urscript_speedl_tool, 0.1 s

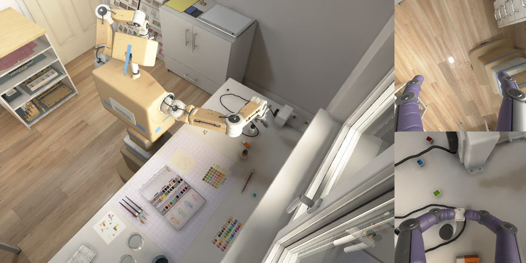R 442 1312 932, 34 91 25, 58 1 -81, 13, tips 0 -16 130, 0 14 131. L -319 1214 1429, 0 100 0, 53 0 -85, 126, tips 0 75 146, 0 -74 147. Base. Camera 1406, 2 84 55, 100 -2 0

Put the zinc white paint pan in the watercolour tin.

speedl(in_tool([0.001, 0.002, 0.004, 0.00, 0.00, 0.00]), a=5) # right
rq_move(234) # right
set_thumb([0.000, 0.000, 0.000]) # right
set_index([0.000, 0.000, 0.000]) # right
speedl(in_tool([0.005, 0.002, 0.001, 0.00, 0.00, 0.00]), a=5) # left
rq_move(0) # left
set_thumb([0.000, 0.000, 0.000]) # left
set_index([0.000, 0.000, 0.000]) # left
set_base([-0.005, 0.010, -0.05])
